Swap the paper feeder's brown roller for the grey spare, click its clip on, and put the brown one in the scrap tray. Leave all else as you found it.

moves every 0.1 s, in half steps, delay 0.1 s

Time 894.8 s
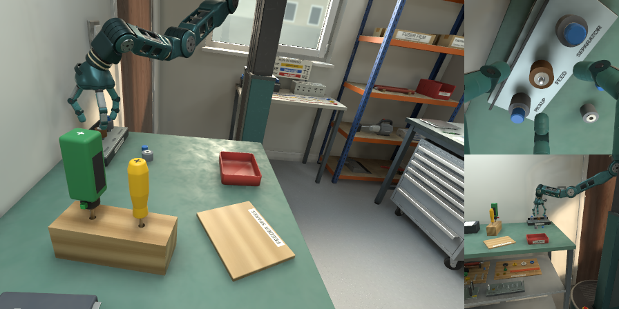C527 R411574425500600500599500511075t500454653i540523652m460523652e455519487

hold
R500512500t500506500i495497500m505497500
R502524499t500511500i490494500m510494500
R500530500t500512500i490494500m510494500
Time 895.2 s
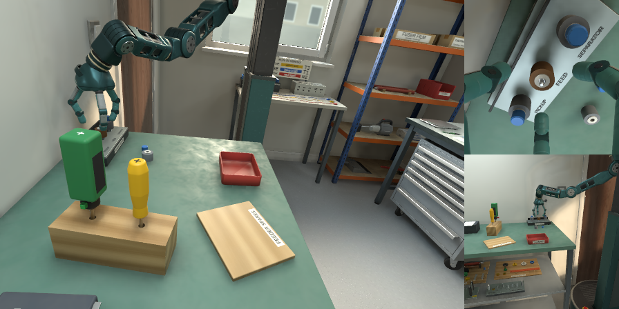C527 R411575425500600500599500511070t500457653i538522652m462522652e455520487

R500528500t500513500i490494500m510494500
R500520500t500513500i490494500m510494500
R500512500t500513500i490494500m510494500
R500506500t500506500i491495500m509495500
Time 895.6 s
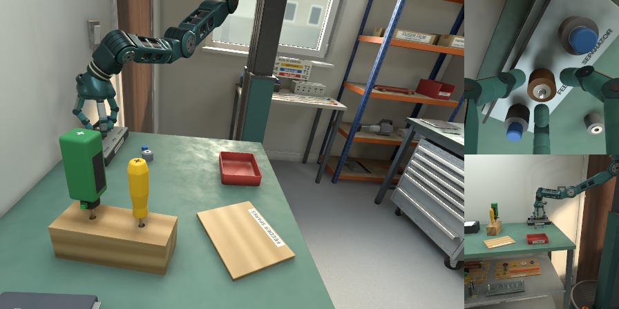C527 R411580425500600500599500511040t500474653i525515653m475514653e455520487

Rt500504500i496497500m505497500
Rt500503499i498499499m502499499
Rt500509496i491495495m509495495
Rt500514493i484491491m515491491
Rt500514494i484491492m516491492
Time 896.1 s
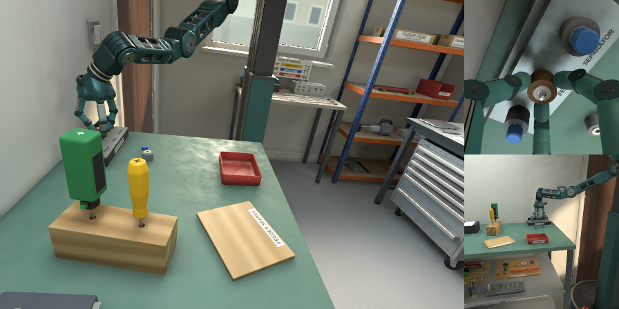C527 R411581425500600500599500511028t500478653i520512652m481511652e455520487

R501494502t500517493i481489490m519489490
R501480502t500519491i478487487m521488488
R501466502
R501454502t500518491i479488488
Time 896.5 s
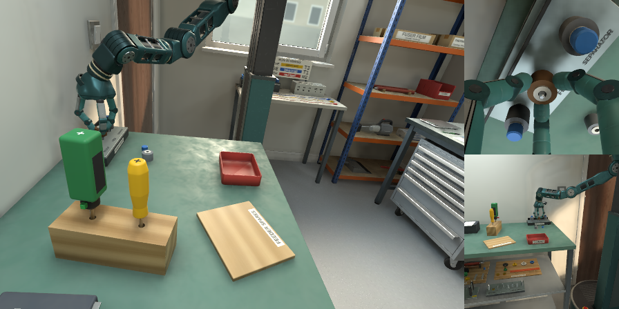C527 R411580425500600500599500511026t500480652i519511651m482511651e455520488

R503450500t500517491m519489489
R514458502t500517492i480488489
R526474505
R550490509
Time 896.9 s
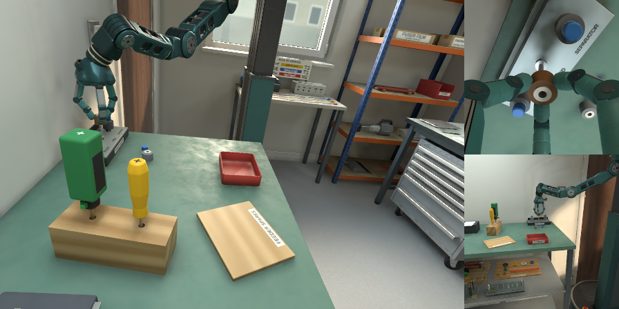C527 R412570425500600499599500511026t500480652i519511651m482511651e456520487

R571498510
R590504511
R598508512
R602516514
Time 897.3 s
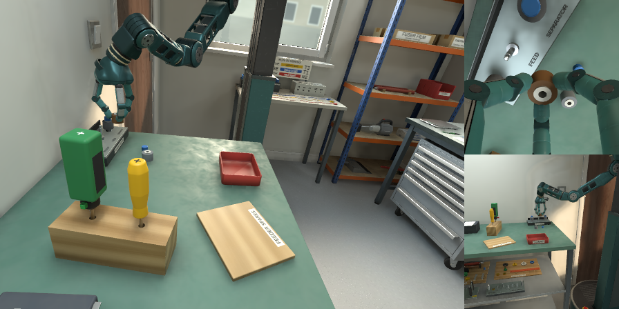C527 R426569427500600499599501511026t500480652i519511651m482511651e464528490

R601524515
R594534513
R584546511
R566558510
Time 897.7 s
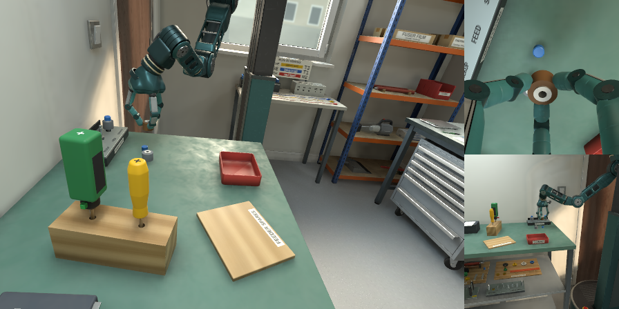C527 R447574430499600499599501511026t500480652i519511651m482511651e475536494

R548564506
R526558505
R511548501
R503534500
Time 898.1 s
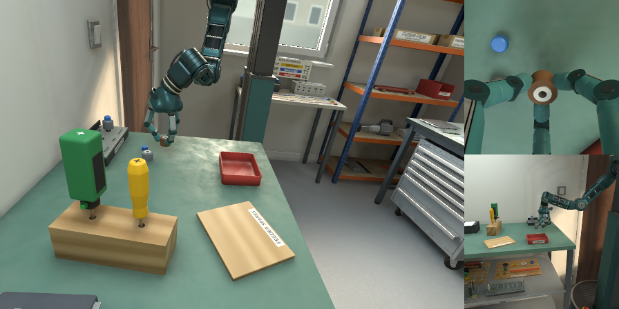C527 R458586431499600500599501511026t500480652i519511651m482511651e481541498

R501520502
R501510502
hold
hold
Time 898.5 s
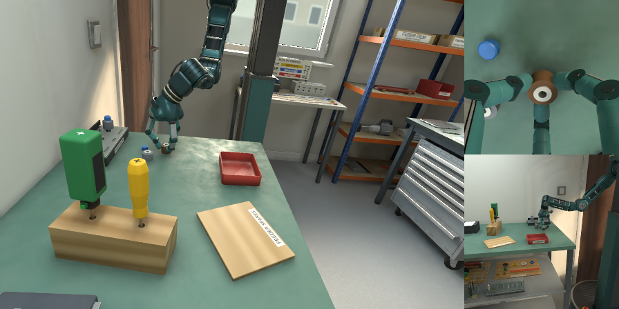C527 R458592432500600500599500511026t500480652i519511651m482511651e481542499

hold
R499500498t500509496i490494495m510495495
Rt500499500i499500500m501500500
Ri501500500m499500500
Rt500499500i501501500m499501500
Rt500499500i501501500m499501500
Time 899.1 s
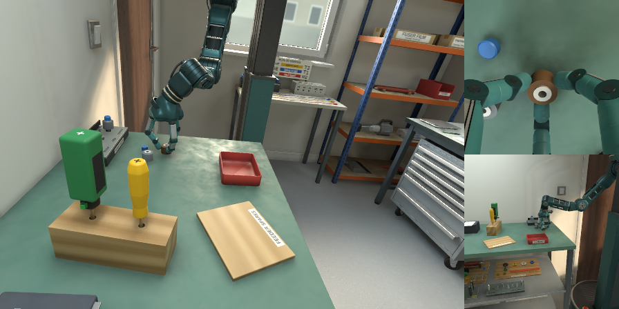C527 R458592431500600500599500511029t500478652i520512652m480511652e481541499

Rt500498500i502501500m498501500
R500486500t500489500i508505500m492504500
R499470498t500485500i512507500m488507500
R491458489500492500500t500482500i516509500m484509500
